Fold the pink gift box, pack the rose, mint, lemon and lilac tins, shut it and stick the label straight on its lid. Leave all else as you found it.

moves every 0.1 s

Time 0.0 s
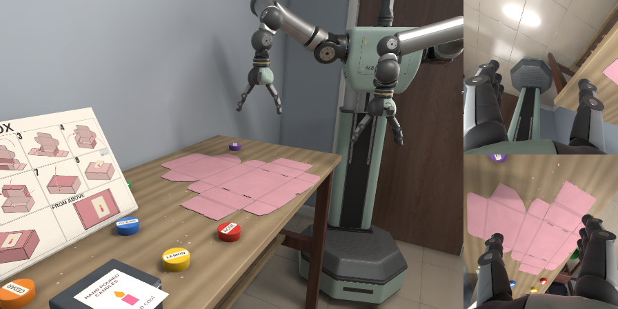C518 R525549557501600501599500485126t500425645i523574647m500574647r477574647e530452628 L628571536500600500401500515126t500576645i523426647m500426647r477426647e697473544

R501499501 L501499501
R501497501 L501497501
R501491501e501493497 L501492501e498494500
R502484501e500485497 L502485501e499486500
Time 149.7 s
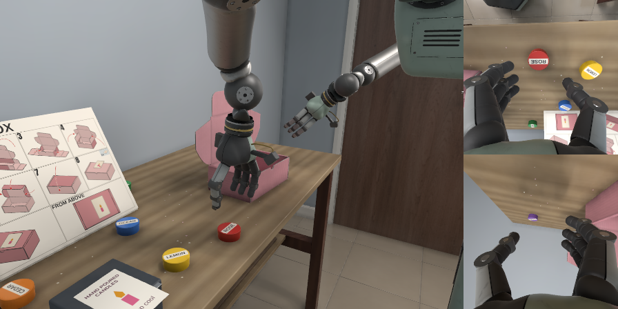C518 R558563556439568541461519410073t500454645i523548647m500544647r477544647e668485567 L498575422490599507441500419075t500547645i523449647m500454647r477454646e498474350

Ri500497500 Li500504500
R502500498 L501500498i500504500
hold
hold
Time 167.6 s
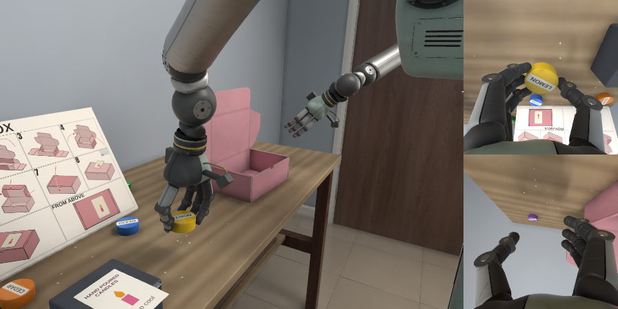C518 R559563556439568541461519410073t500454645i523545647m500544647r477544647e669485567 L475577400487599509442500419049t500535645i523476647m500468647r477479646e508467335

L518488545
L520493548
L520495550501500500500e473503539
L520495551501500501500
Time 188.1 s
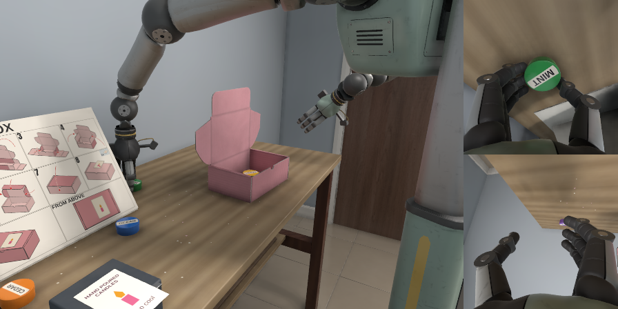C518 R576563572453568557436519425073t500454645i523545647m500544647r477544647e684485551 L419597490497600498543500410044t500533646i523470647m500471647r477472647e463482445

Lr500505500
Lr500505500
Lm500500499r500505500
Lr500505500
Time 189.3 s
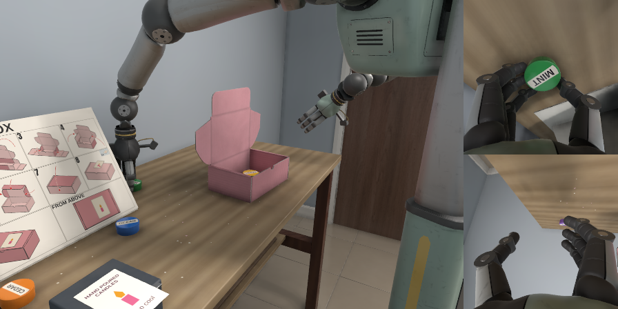C518 R576564572453568557436519425073t500454645i523545647m500544647r477544647e684485551 L419597490497600498543500410046t500534646i523469647m500470647r477489647e463482445

Lr500506500
Lt500498499r500501499
Lt500493498i500503499m500503499r500501498
Lt500490498i500505499m500505499r500502498
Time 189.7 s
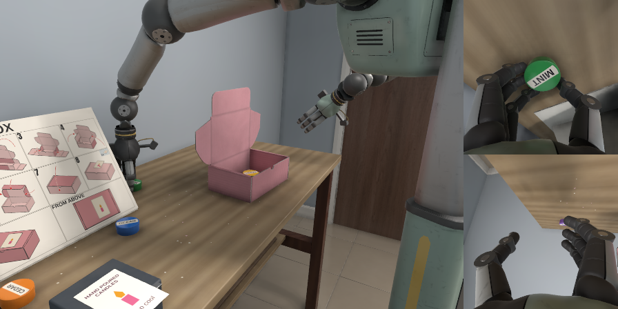C518 R576563572453568557436519425073t500454645i523545647m500544647r477544647e684485551 L419597490497600498543500410045t500533645i523469647m500470646r477493646e463482445

Lt500489498i500506499r500503499
Lm500506499
Li500507499m500507499
Li500508499r500502500
Lt500491498
hold
Lr500501499
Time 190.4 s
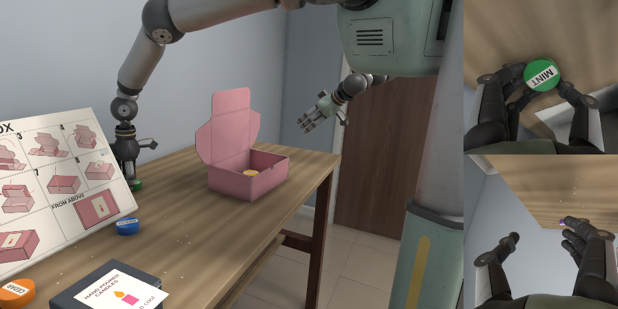C518 R576564572453568557436519425073t500454645i523545647m500544647r477544647e684485551 L419597490497600498543500410042t500531645i523470647m500471647r477497645e463482445

Li500508498
L501498498
hold
hold
hold
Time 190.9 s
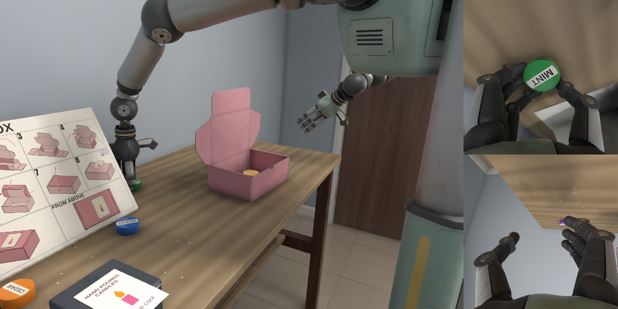C518 R576563572453568557436519425073t500454645i523545647m500544647r477544647e684485551 L419597490497600498543500410042t500531645i523470647m500471647r477498644e462481444

L502479500
L502459500500501500500
L505452496
L510460490500501500500e490472477
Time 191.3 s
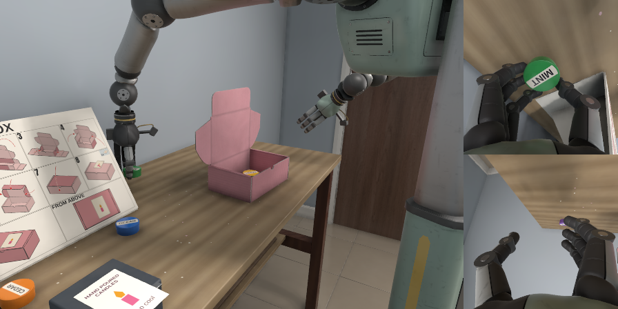C518 R576564572453568557436519425073t500454645i523545647m500544647r477544647e684485551 L420584489497600499542500409042t500531645i523470647m500471647r477498644e458472438

L519471481500504500500e490476470
L527481472500506500500
L533489465500507500500
L536493464500507500500
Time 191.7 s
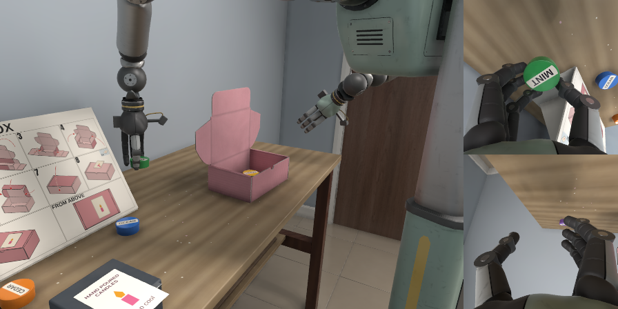C518 R576564572453568557436519425073t500454645i523545647m500544647r477544647e684485551 L430575478496600499535500406042t500531645i523470647m500471647r477498644e455464420

L538494464500507500500
L539494466500508500500e501495463
L542495468500509500500e503496466
L546494470500510501500e505500468
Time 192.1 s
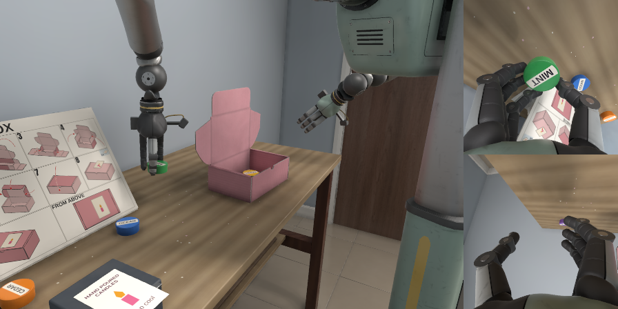C518 R576563572453568557436519425073t500454645i523545647m500544647r477544647e684485551 L447573464495600500523501403042t500531645i523470647m500471647r477498644e455462401

L549494473500511501500e505501473
L549493479500512500500
L551494487499514500500
L552494496500515501500
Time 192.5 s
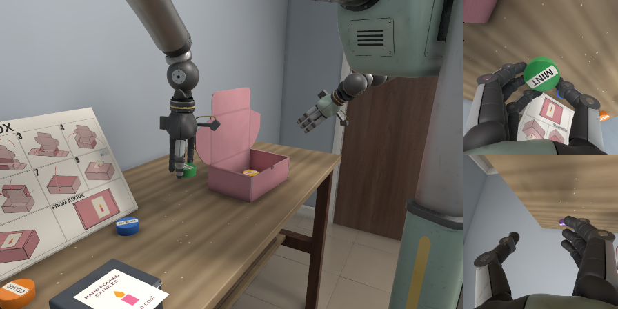C518 R576563572453568557436519425073t500454645i523545647m500544647r477544647e684485551 L466571455494600501508501400042t500531645i523470647m500471647r477498644e457463392

L552495507500516501500
L551496517500517501500e492498546
L547497526500517501500
L542497532500516500500
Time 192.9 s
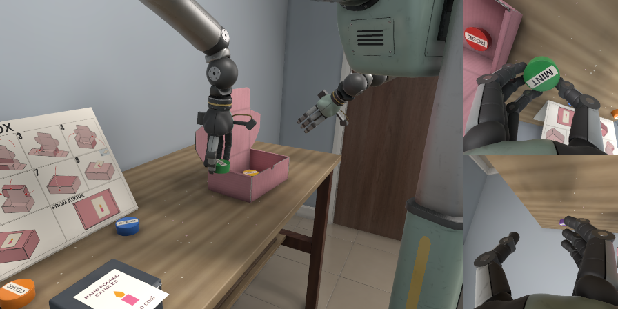C518 R576563572453568557436519425073t500454645i523545647m500544647r477544647e684485551 L488569459492600502483501401042t500531645i523470647m500471647r477498644e454462410

L539498535500516500500
L538499538500516501500e508500571
L536501539500517501500e515500568
L535503539500517500500e520503560
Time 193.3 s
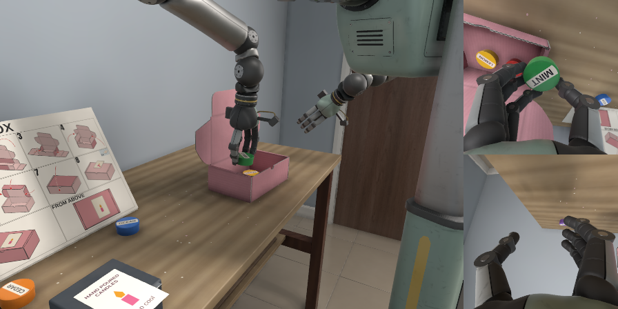C518 R576564572453568557436519425073t500454645i523545647m500544647r477544647e684485551 L506569478492600504456500410042t500531645i523470647m500471647r477498644e458463440

L530509533500515500500
L522517525501512501500
L512528514501507500500
L504537506
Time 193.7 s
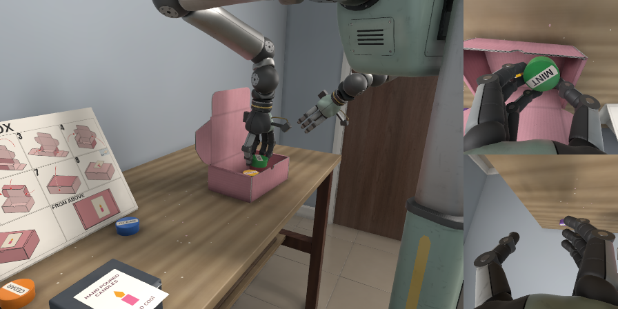C518 R576564572453568557436519425073t500454645i523545647m500544647r477544647e684485551 L516577490492600506441500419042t500531645i523470647m500471647r477498644e466469456

L499541500e506526503
L499540499
L499530499t500492498i500507499m500508498r500501500
L500519499t500496499i500503500m500505499
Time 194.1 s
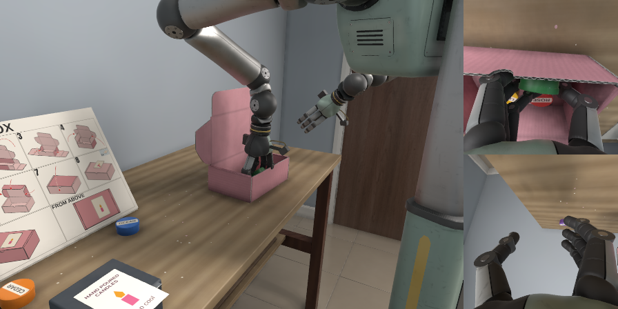C518 R576564572453568557436519425073t500454645i523545647m500544647r477544647e684485551 L516592490492600505441500419032t500525644i523475645m500475646r477498644e468480457

L500508499t500501500i500499500m500501500
Lt500504501i500497500m500496501r500499500
Li500496500r500498500
Lt500504500i500496500m500496500
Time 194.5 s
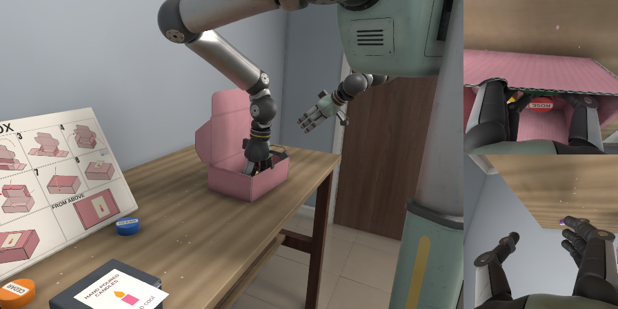C518 R576564572453568557436519425073t500454645i523545647m500544647r477544647e684485551 L516596490492600506441500419032t500525643i523476645m500475646r477498644e468481456

Lt500503500m500497500r500498500
Lt500504500i500496500m500496500r500496500
Lt500508501i500493501m500492500r500489501
Lt500511501i500489501m500490500r500481502
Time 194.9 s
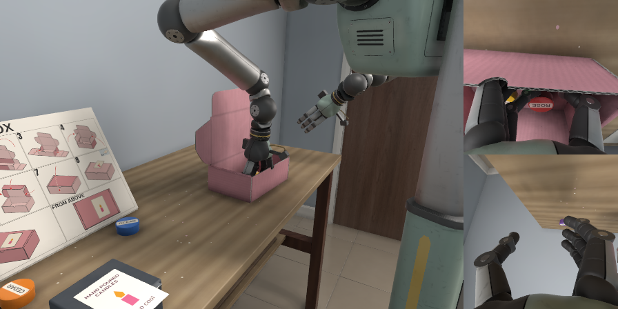C518 R576564572453568557436519425073t500454645i523545647m500544647r477544647e684485551 L516596490492600506441500419043t500530644i523471645m500470646r477494644e468481456

Lt500513501i500487501m500488500r500479502
Lm500492500r500478501
Lt500505500i500493500m500497500r500481501
Lt500501500i500495500m500501500
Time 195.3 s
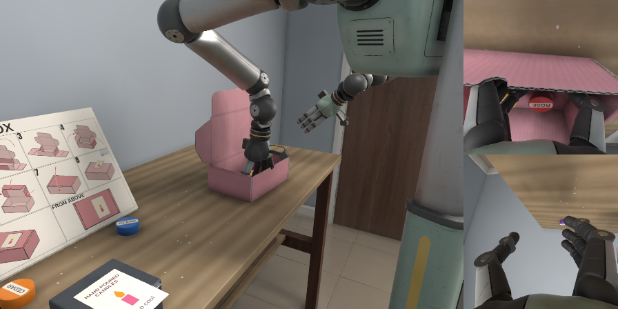C518 R576564572453568557436519425073t500454645i523545647m500544647r477544647e684485551 L516596490492600506441500419064t500541645i523459647m500459646r477469646e468481456

Lt500499500r500492500
Li500497500
Lm500501500
Li500499500
hold
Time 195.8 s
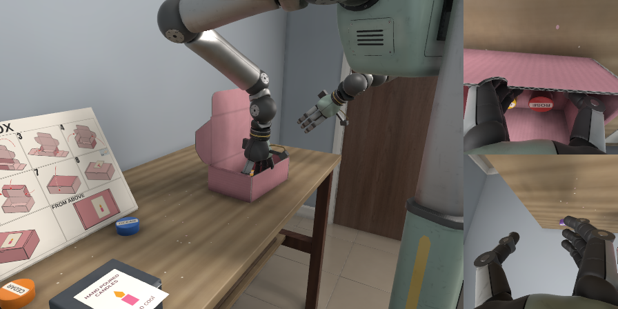C518 R576564572453568557436519425073t500454645i523545647m500544647r477544647e684485551 L516596490492600506441500419062t500541645i523455647m500461646r477462646e468481456

Li500501500
hold
hold
L500500499i500502500
L499500499
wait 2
Li500501500
Li500502500
R506499510 L500491499i500503500
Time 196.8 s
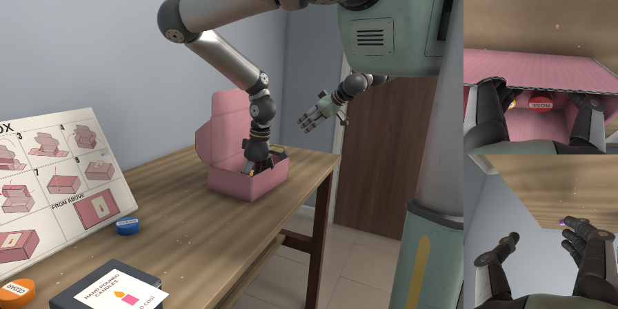C518 R576564572453568557436519425073t500454645i523545647m500544647r477544647e684485551 L516596490492600506441500419062t500541645i523458647m500461646r477462646e468481456

R517498529 L501475498i500503500
R526497543 L501464498500500501500i500503500e496475503
R528496546 L501461498e496474502
R522497536 L501460498e497475500
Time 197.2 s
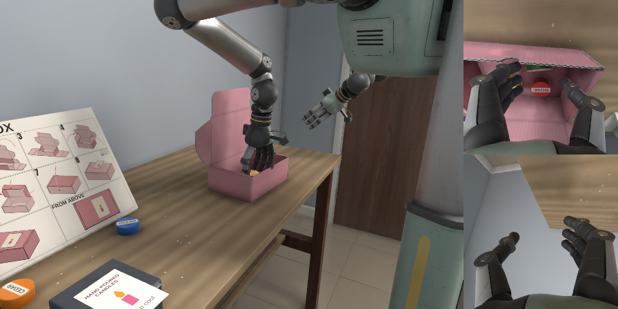C518 R585563589453568557436519425073t500454645i523545647m500545647r477544647e691479548 L516582490492599506441500419062t500541645i523461647m500461646r477462646e466472456

R510498516 L500461498e497474499
R502498503 L499470498
L499486498
hold
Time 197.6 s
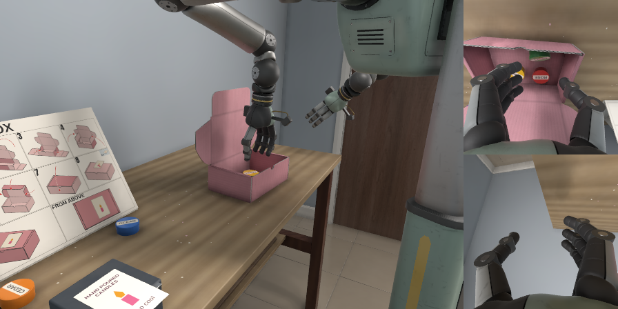C518 R588563593453568557436519425073t500454645i523545647m500545647r477544647e692477547 L516570490492599506441500419062t500541645i523461647m500461646r477462646e465464456

hold
hold
hold
hold
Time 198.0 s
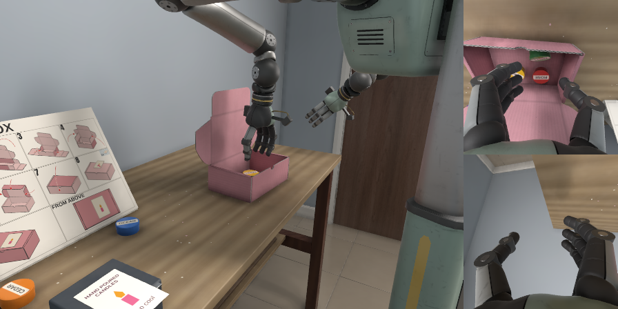C518 R588563593453568557436519425073t500454645i523545647m500545647r477544647e692477547 L516570490492599506441500419062t500541645i523461647m500461646r477462646e465464456

R498499498
hold
hold
hold
B500499503
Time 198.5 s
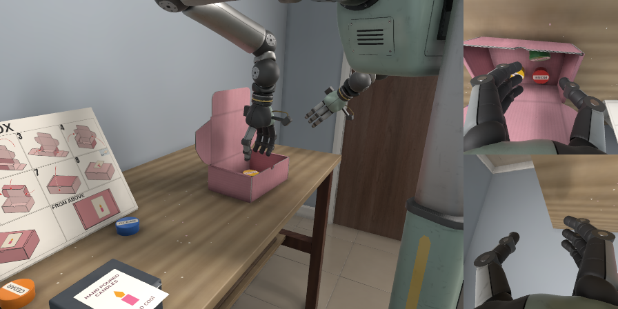C518 R587563593453568557436519425073t500454645i523545647m500545647r477544647e692477547 L516570490492599506441500419062t500541645i523461647m500461646r477462646e465464456

B501496512
B501493526
R500499499 B502489539
B503486550
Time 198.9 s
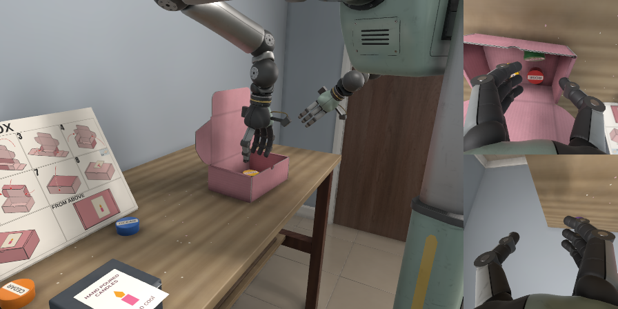C518 R578563594449568553442519421073t500454645i523545647m500545647r477544647e685477555 L514570486491599505447500415062t500541645i523461647m500461646r477462646e466464448

B504483560
B504481567
B504479571
B504479573
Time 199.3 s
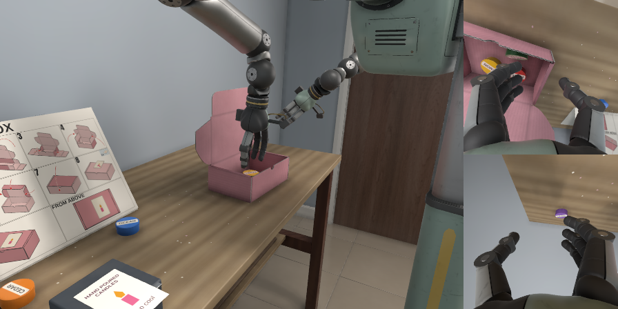C518 R556563593441568544456519412073t500454645i523545647m500545647r477544647e665477576 L511571476490599504462500407062t500541645i523461647m500461646r477462646e471464428

B505479574
B505481570
B504481567
B503484558
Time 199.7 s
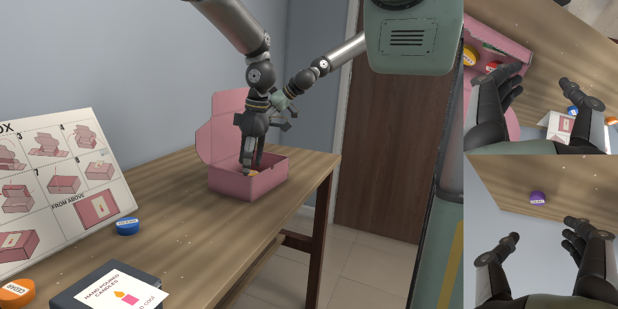C518 R525563585432568528479519404073t500454645i523545647m500545647r477544647e638477594 L510571461490599501486500401062t500541645i523461647m500461646r477462646e481464407

B503487548
L502499498500500501500 B502490536
B501493524
B500497510
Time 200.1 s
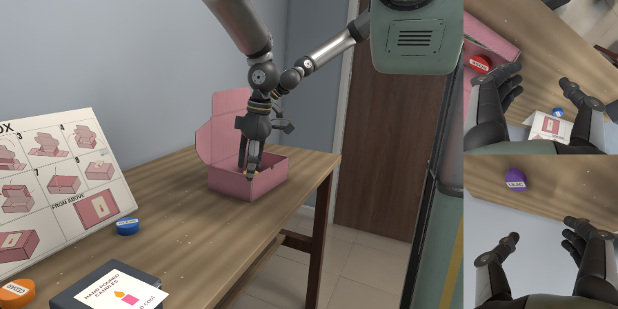C518 R511563579429568520490519402073t500454645i523545647m500545647r477544647e623477600 L511570454489599500497500400062t500541645i523461647m500461646r477462646e488464397

hold
hold
hold
hold
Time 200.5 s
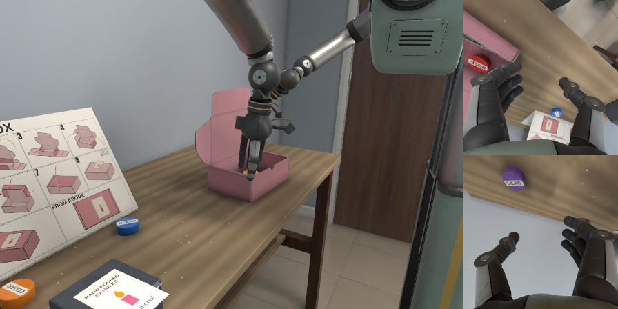C518 R511562579429568520490519402073t500454645i523545647m500545647r477544647e622477601 L511570453489599500498500400062t500541645i523461647m500461646r477462646e488464397

R496504508495506493500t500499500i500501500m500501500r500502500 L493500478
R492509518490512485500 L486501457
R490509521489515482500 L483502448
R490509521489516482500 L485502451e518496444
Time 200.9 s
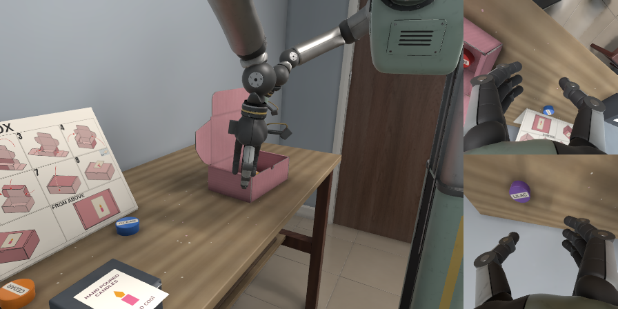C518 R508566585445581520479510403074t500453645i523546647m500545647r477546647e613477601 L506571439489599500498500400062t500541645i523461647m500461646r477462646e492464379

R491510523488516482500 L491501470e512496468
R492511525488516482500 L498500491
R492512526488515481500
R492511524488515482500
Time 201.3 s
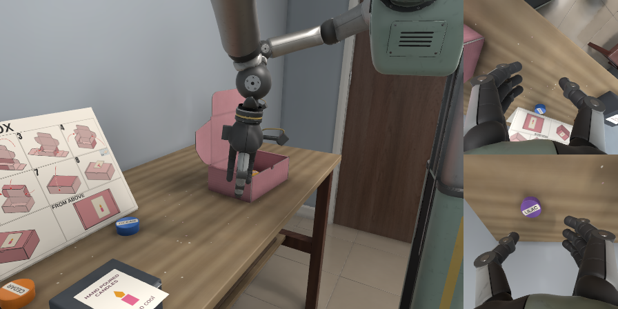C518 R505571594469594515461502408074t500453645i523546647m500545647r477546647e594479597 L503571431489599500498500400062t500541645i523461647m500461646r477462646e495463370

R493510519490514484500e446497480
R494509517491512485500e445493475
R496505514494509489500e452494476
R498501508497505494500e473497483
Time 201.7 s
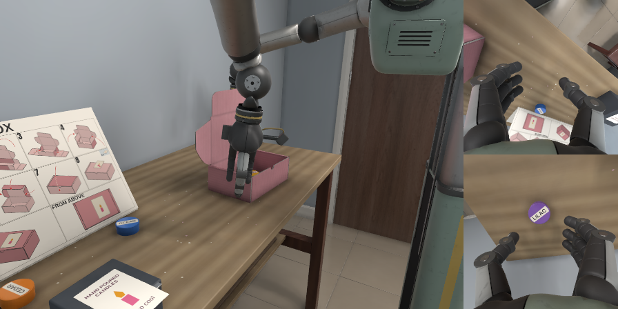C518 R502576603494600503444499417074t500453645i523546647m500545647r477546647e573477588 L503571432489599500498500400062t500541645i523461647m500461646r477462646e495463370

Re489500492
hold
hold
hold
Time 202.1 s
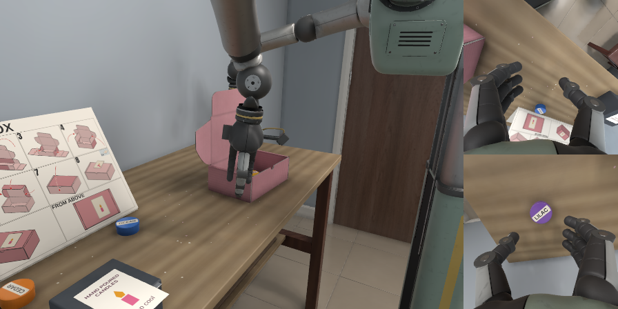C518 R502576604497600502442500419074t500453645i523546647m500545647r477546647e571477587 L504571432489599500498500400062t500541645i523461647m500461646r477462646e495463370

hold
L500500499
L500500499
R502499500
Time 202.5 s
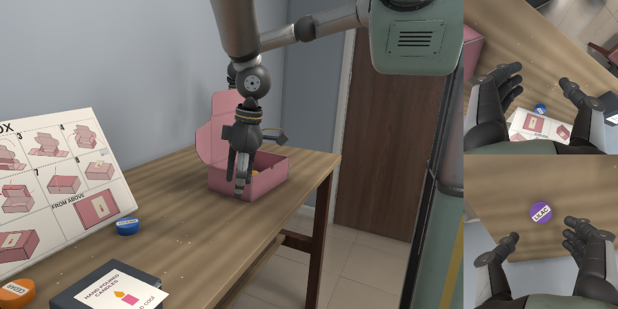C518 R502577604497600502442500419074t500453645i523546647m500545647r477546647e570477587 L503572432489599500498500400062t500541645i523461647m500461646r477462646e495463370

hold
hold
R503515497
R505531496500501501500
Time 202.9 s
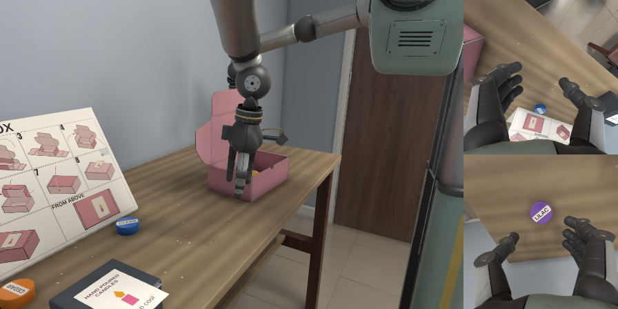C518 R502579604497600502442500419074t500453645i523546647m500545647r477546647e570478587 L503572432489599500498500400062t500541645i523461647m500461646r477462646e495463370

R505537495
R504533496
R503529497501500500500
R501521500
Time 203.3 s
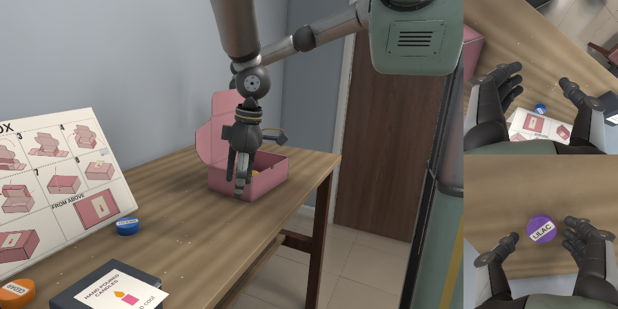C518 R504594603497600502441500419074t500453645i523546647m500545647r477546647e569487583 L503572432489599500498500400062t500541645i523461647m500461646r477462646e495463370

R500511499
R501503499
hold
Rt500501500i500498500m500499500r500499500
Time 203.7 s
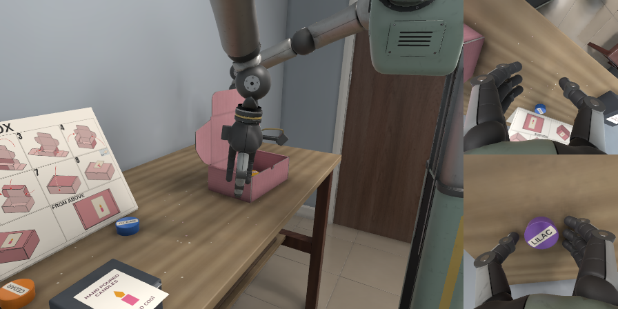C518 R503597603497600502441500419074t500453645i523546647m500545647r477546647e568489582 L503572432489599500498500400062t500541645i523461647m500461646r477462646e495463370

Rt500505500i500495500m500495500r500495500
hold
Ri500495500r500495500
Rt500504500i500495500m500495500r500495500
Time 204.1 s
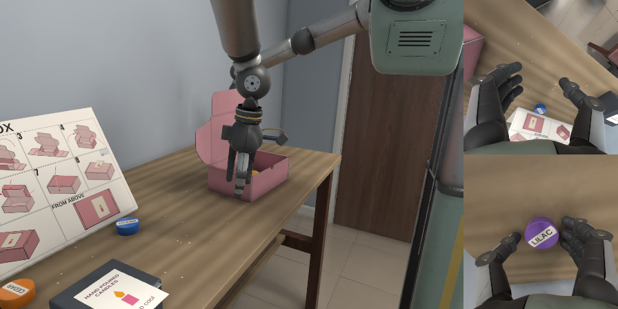C518 R503597603497600502441500419067t500457645i523542647m500541647r477542647e568489582 L503572432489599500498500400062t500541645i523461647m500461646r477462646e495463370

Rt500504500i500495500m500495500r500495500
Rt500505500i500495500m500495500r500495500
Rt500505500i500495500m500495500r500495500
Rt500505500i500495500m500495500r500495500
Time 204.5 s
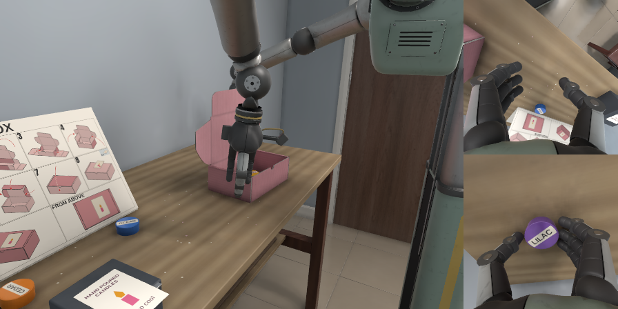C518 R503597603497600502441500419057t500461645i523536647m500536647r477536647e568489582 L503572432489599500498500400062t500541645i523461647m500461646r477462646e495463370

Rt500505500i500495500m500495500r500495500
Rt500505500i500495500m500494500r500495500
Rt500505500i500495500m500499500r500495500
Rt500500499i500495500r500495500
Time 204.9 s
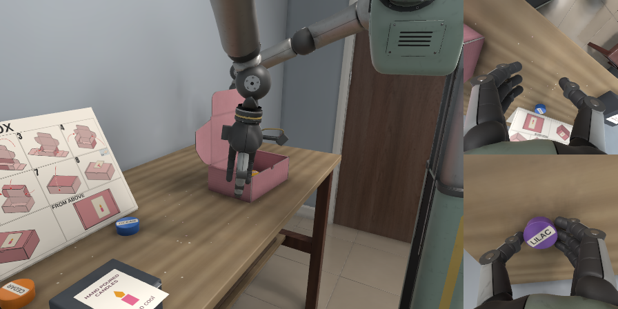C518 R503597603497600502441500419051t500465645i523531647m500533647r477531647e568489582 L503572432489599500498500400062t500541645i523461647m500461646r477462646e495463370

Rt500499500i500495500r500495500
Ri500495500r500494500
Ri500495500r500494500
Ri500499500r500494500
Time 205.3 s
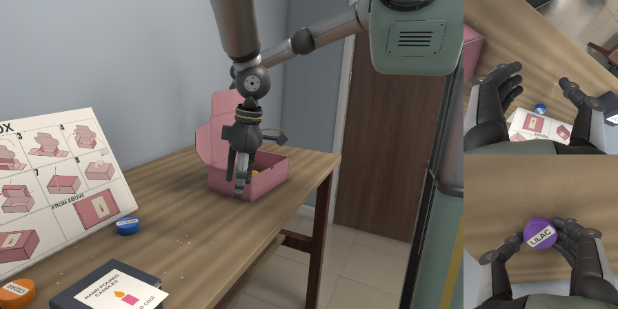C518 R503597603497600502441500419052t500463645i523526647m500533647r477525647e568489582 L503572432489599500498500400062t500541645i523461647m500461646r477462646e495463370

Ri500501500r500494500
Rr500494500
Rr500494500
Rt500504499i500497499m500498499r500499499
